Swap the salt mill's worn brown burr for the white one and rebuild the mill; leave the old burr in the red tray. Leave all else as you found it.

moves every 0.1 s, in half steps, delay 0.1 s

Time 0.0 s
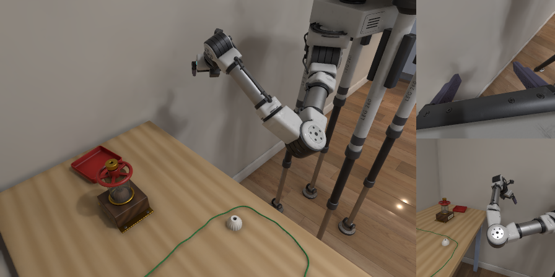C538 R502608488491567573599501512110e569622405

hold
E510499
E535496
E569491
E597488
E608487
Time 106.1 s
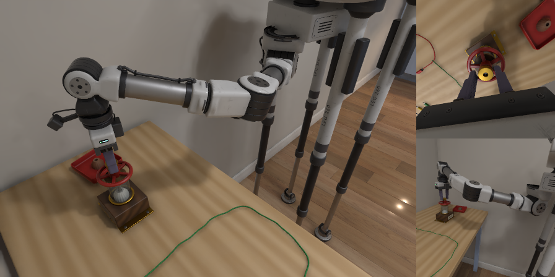C538 R441616374500600500456500590037e526580393

R500498500499412501500
R500500500500394500500e503498500
R500500500500388500500
R500500500500386500500e501492501
R499502501500386500500
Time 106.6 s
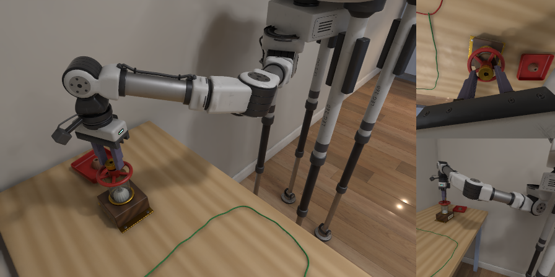C538 R441615374500600500404500528037e527578393

R500500500500386500500e501492501
R500498500500386500500
R500498500499386501500
R500500500500386500500e501492501
R500500500500388500500
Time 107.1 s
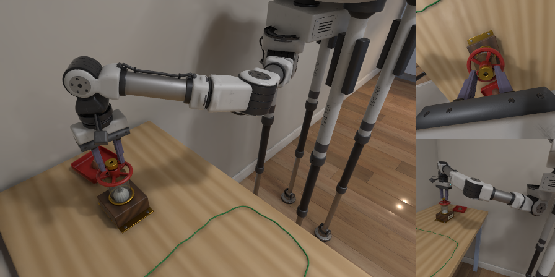C538 R441615375500600500426500433037e527577393

R501500499500386500500
R500500500500386500500e500496500
R500502500500386500500
R500500500500388500500e501492501
R500500500500386500500
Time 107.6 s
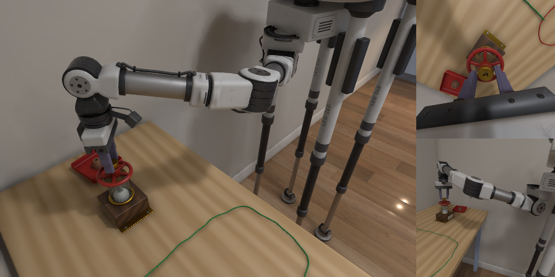C538 R441616375500600500517500401037e527575393

R500498500500386500500e503490503
R499500501500386500500
R500500500500386500500
R500500500500386500500e501492501
R500500500500386500500
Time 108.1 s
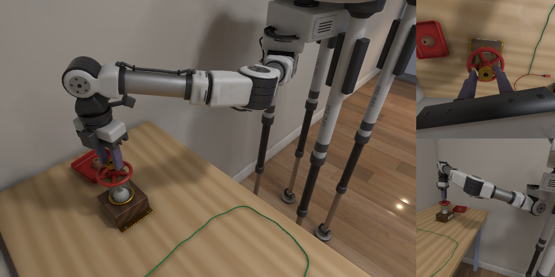C538 R441615375500600500593500462037e527574394

R500500500499388501500
R500502500499388501500e503494500
R500500500500386500500
R500498500500386500500e501486504
R500500500500386500500
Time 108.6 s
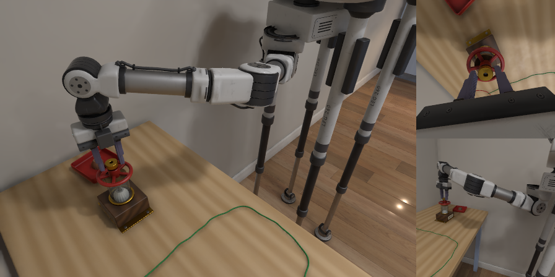C538 R441615375500600500581500558037e528572394

R501500499500414500500
R500500500500458500500
R500500500
R500500500500500500481
hold
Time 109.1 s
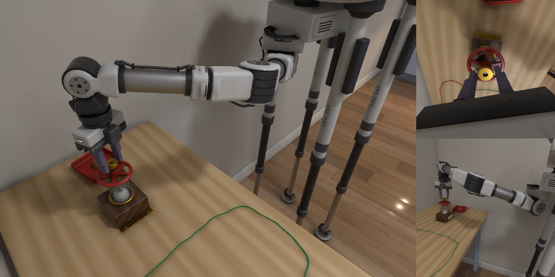C538 R441615375500600500544500590037e528571394

hold
hold
hold
R500500500500530500500e504496501
R500500500500574500500
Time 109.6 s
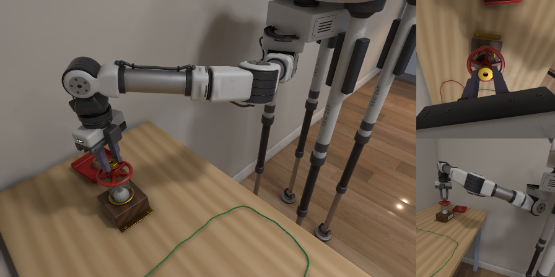C538 R441615374500600500546500589027e528571394

R500500500500606500500
R500500500500614500500e500508497
R500500500500616500500
R501500501500618500500e500506497
R501500501501618499500
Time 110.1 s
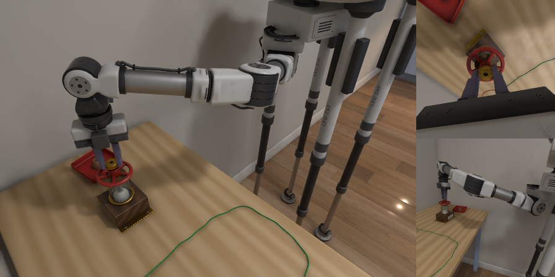C538 R441616374500600500599500516027e528572394

R501500501501616499500e500504500
R501500501501616499500
R501500501501618499500
R501500501501618499500e497504500
R501500501501616499500
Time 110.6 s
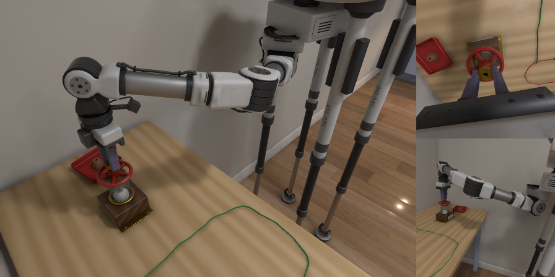C538 R441616374500600500563500423027e528575393

R501498501499616499500
R501498501499618499500e496508499
R501498501500618497500e496502501
R501498501499616499500
R503498500499616499500e500500500
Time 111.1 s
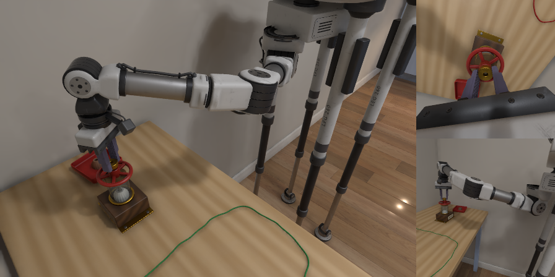C538 R441616375500600500466500406027e527576393

R501498499500618500500
R501498499500618500500e500500500
R500498500499618499500
R500498500499616499500
R500498500500616500500e500500500
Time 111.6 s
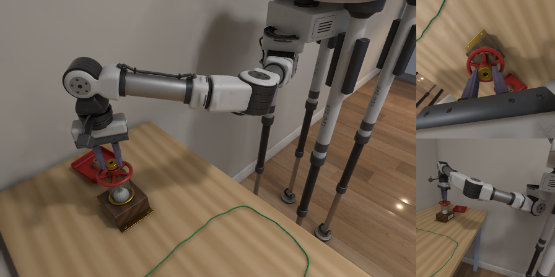C538 R441616375500600500402500483027e527577393

R500498500500618500500
R500498500500618500500
R500498500500616500500e497502500
R500498500499616499500
R500498500499588499500
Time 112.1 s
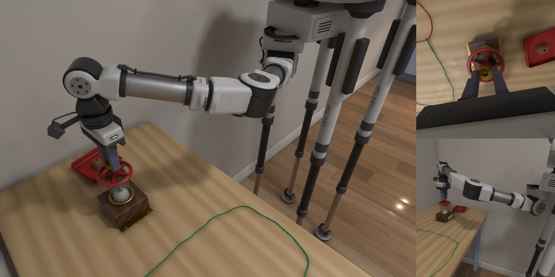C538 R441616375500600500435500576027e527578393

R500498500500544500500
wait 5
R500496500
hold
hold
R500496500500500500510
hold
hold
hold
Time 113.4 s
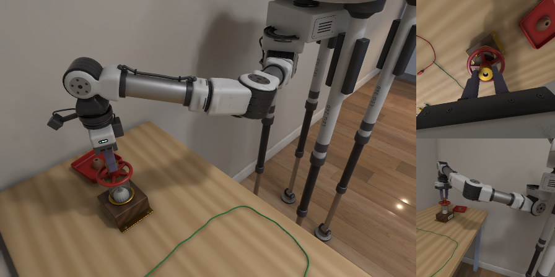C538 R441616375500600500460500592027e527579393

hold
hold
R500502500499490499500
R500500500500450500500e500494500
R500500500500410500500
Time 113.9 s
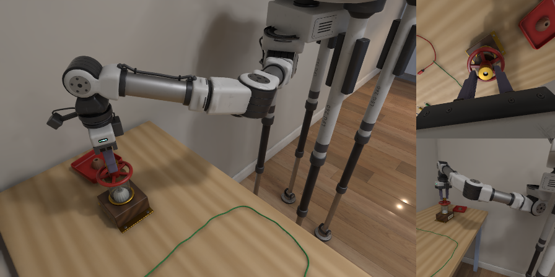C538 R441615374500600500458500591037e527578393

R500500500500388500500e501494501
R500502500500384500500
R500500500500384500500e501492501
R500500500500384500500
R500498500500384500500
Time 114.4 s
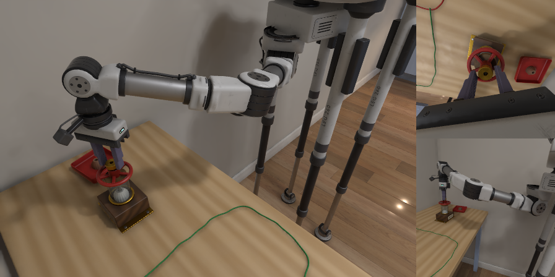C538 R441615375500600500402500521037e527577393

R500500500499384501500e501498499
R500500500499384501500
R500500500500382500500e501490501
R500500500500382500500
R500500500500384500500
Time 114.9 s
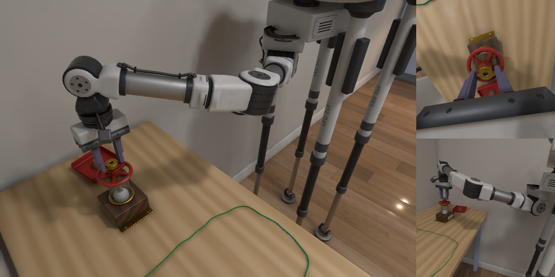C538 R441615375500600500432500427037e527576393

R501500501500384500500e501494501
R500500500500384500500
R500500500500384500500e503488503
R500500500500384500500
R501500499500384500500
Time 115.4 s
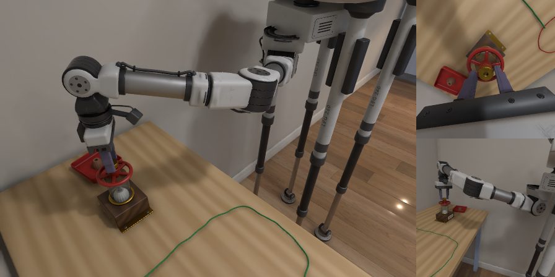C538 R441615375500600500528500404037e527575393

R500500500500394500500e504496501
R500500500499434501500
hold
R500500500500496500500
R500500500500500500481
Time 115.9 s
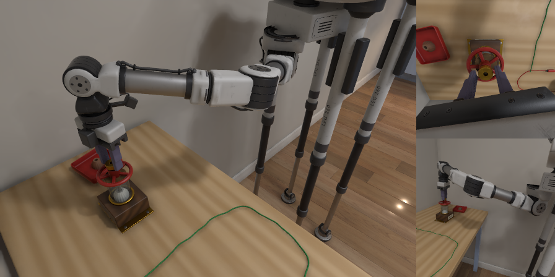C538 R441615375500600499584500446037e528573394

hold
R500500500
hold
hold
hold
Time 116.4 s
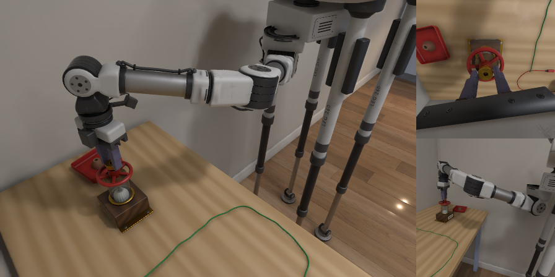C538 R441615375500600499584500446029e528573394

R500500500501510499500
R500500500501546499500
R500500500500584500500e501504499
R500500500501602501500
R500500500500606500500
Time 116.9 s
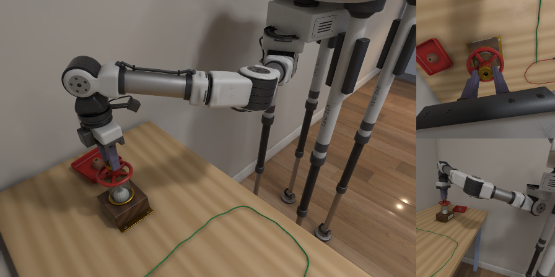C538 R441615375500600500564500423029e527574393

R500500500500608500500e499504499
R500500500500608500500
R500500500500606500500
R500500500501606499500e499500501
R499500501500606500500
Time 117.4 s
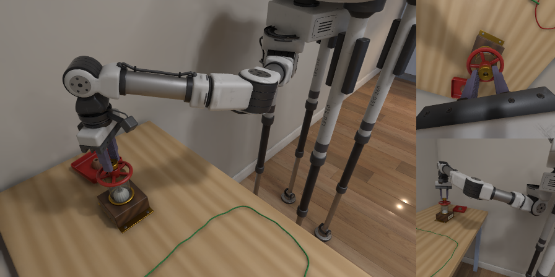C538 R441615374500600500475500403029e527576393

R499500501500600500500
R499500501501578499500
R500500500500554500500
R500500500500540500500e500496500
R500500500501536499500
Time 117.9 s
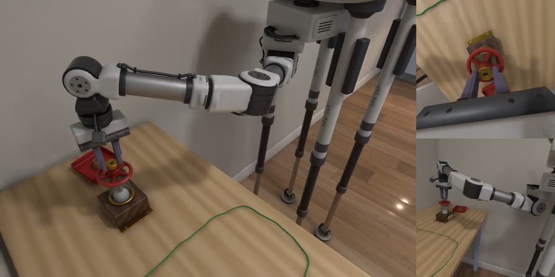C538 R441615374500600500415500447029e527577393

R500500503500536500500
R500500503500534500500
R500500503500528500500
R501500501500520500500
R501500501501514499500
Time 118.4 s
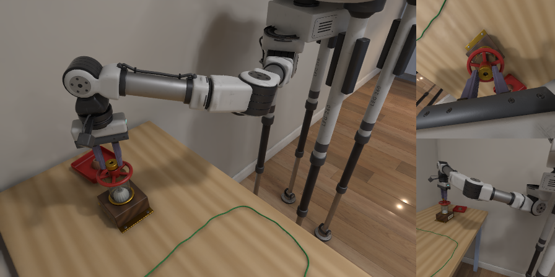C538 R441615374500600500404500473029e527577393

R500500500500496500500
hold
hold
R500500500500498500500
hold
R500500500500498500520
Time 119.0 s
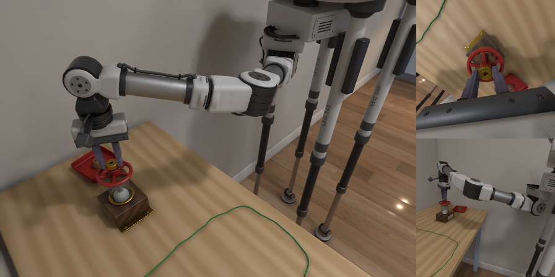C538 R441615374500600500403499474028e527577393

hold
hold
hold
hold
hold
hold
